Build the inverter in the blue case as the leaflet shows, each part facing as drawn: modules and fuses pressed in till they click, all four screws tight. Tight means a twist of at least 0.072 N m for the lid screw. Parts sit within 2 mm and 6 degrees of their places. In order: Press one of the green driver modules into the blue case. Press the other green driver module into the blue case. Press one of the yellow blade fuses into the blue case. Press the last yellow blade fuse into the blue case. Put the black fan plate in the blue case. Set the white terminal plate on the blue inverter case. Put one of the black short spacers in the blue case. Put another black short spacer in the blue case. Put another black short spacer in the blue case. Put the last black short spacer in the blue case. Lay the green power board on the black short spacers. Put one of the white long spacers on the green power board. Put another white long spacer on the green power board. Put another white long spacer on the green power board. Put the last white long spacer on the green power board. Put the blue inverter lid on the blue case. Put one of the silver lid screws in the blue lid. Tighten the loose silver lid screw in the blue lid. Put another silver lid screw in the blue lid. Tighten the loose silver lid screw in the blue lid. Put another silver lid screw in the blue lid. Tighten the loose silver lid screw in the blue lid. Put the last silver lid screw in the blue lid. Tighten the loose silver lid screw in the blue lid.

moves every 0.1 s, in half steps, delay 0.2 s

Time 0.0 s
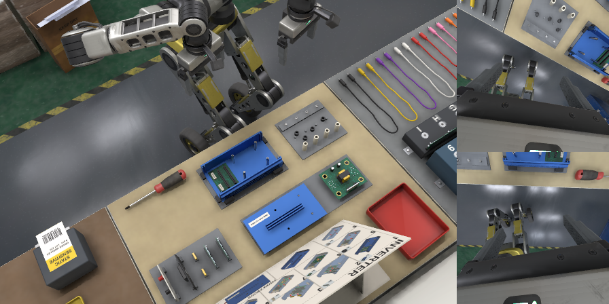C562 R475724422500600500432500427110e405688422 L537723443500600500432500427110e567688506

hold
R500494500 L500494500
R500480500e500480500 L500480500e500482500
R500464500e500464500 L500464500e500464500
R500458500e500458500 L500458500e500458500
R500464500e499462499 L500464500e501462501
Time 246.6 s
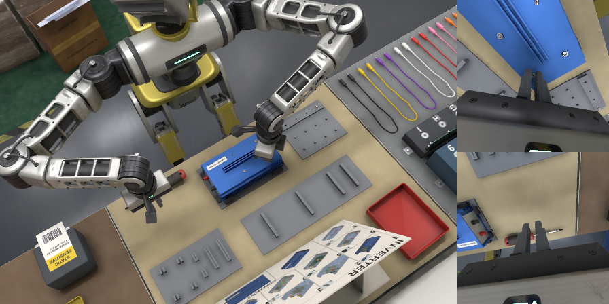C562 R441759346500600500415500447011e369712355 L516772386500600500539500592008e565694435

L501500501500610500500
L501500501499612499500
L501500501499612499500e501504501
L501500501500610500500
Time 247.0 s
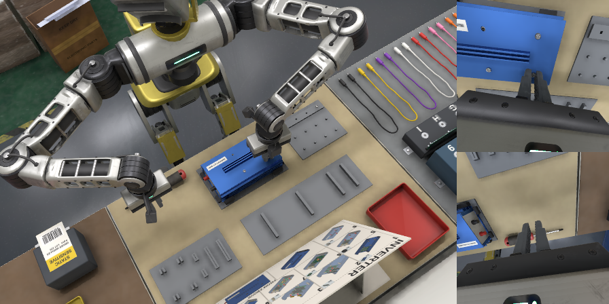C562 R441759346500600500415500447011e369712355 L516772386500600500594500533008e566696435

L501500501500610500500
L501500501500612500500
L501500501500610500500e500502500
L501500501499610499500
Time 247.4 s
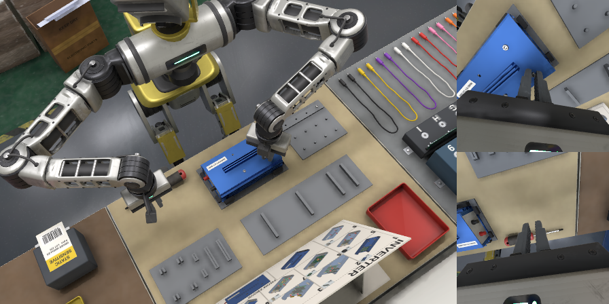C562 R441759346500600500415500447011e369712355 L516772386500600500588500452008e567698435

L501500501499610499500
L503500500500610500500
L503500500500610500500
L503500500499610499500e500500500
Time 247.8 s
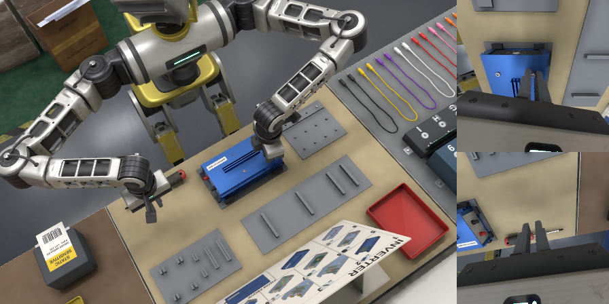C562 R441759346500600500415500447011e369712355 L516772386500600500523500403008e567700435

L503500500499610499500
L503500500499610499500
L503500500499610499500
L503500500499610499500
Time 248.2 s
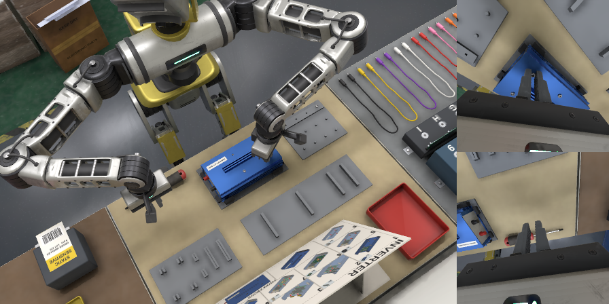C562 R441759346500600500415500447011e369712355 L516772387499600500443499418008e567701435

L503500500499610499500e499500499
L503500500501586499500
L503500500501540499500
hold
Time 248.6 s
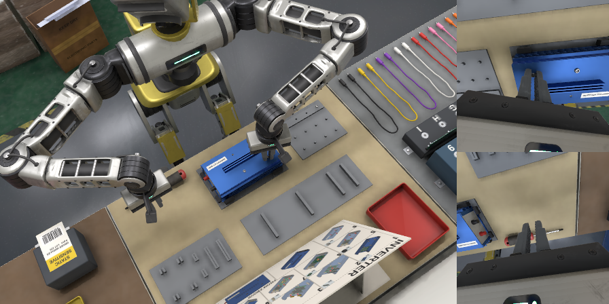C562 R441759346500600500415500447011e369712355 L516772387499600500401499487008e568702435

L501500499499500499500
hold
hold
L503500500500500500515
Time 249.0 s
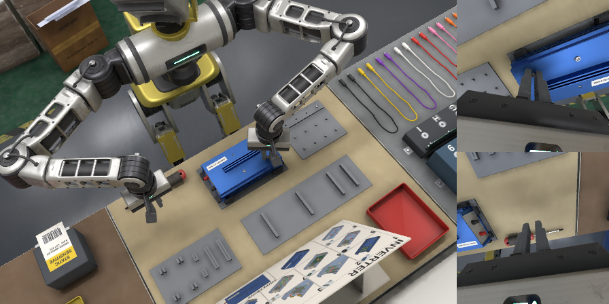C562 R441759346500600500415500447011e369712355 L516772387500600500400500505008e568702435

L503500500500500500506
hold
hold
L499500499500474500500
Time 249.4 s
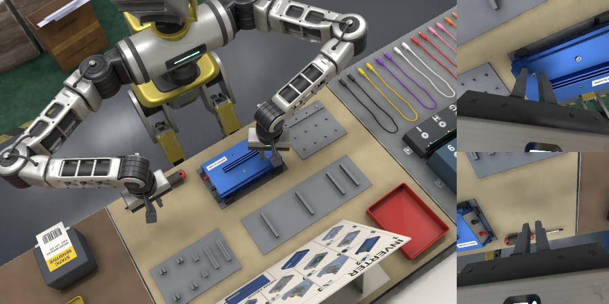C562 R441759346500600500415500447011e369712355 L516772387500600500400500506021e568702435

L497500500500430500500
L499500501500400500500
L500500500500392500500e497490500
L500500500500390500500
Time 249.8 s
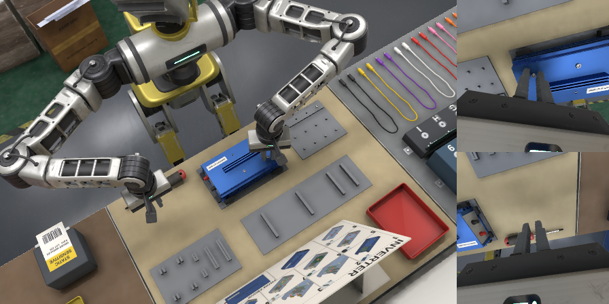C562 R441759346500600500415500447011e369712355 L516772387500600500402500481014e568702435

L500498500501390501500
L500498500501390501500
L500500500500390500500
L500500500500390500500e499492499
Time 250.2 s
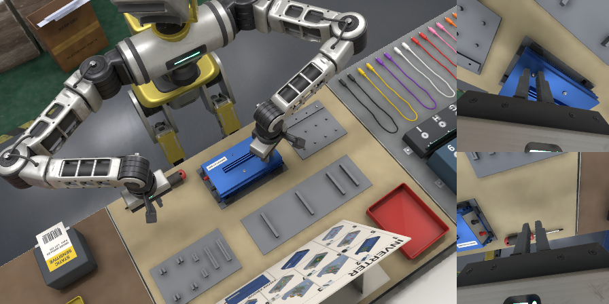C562 R441759346500600500415500447011e369712355 L516772387500600500448500415014e567701435

L500500500500390500500
L500500500500390500500
L500502500501390501500e497492500
L500500500501390501500
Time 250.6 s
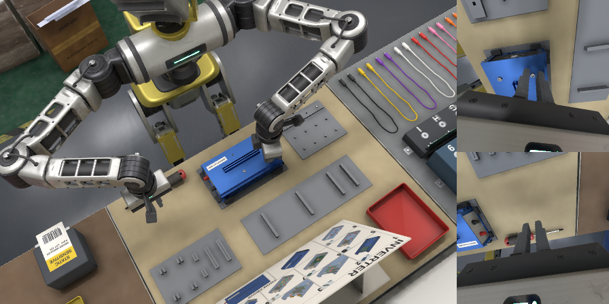C562 R441759346500600500415500447011e369712355 L516771387500600500528500404014e567700435

L500498500500390500500
L500498500500390500500
L500500500500390500500e496488498
L500500500501390499500
